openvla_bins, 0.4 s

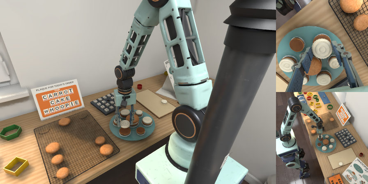R -67 153 836, -4 86 51, -96 11 -26, 54. Base. Camera 647, 3 -86 -50

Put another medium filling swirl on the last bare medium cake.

127 151 144 128 128 128 97 128 128 128
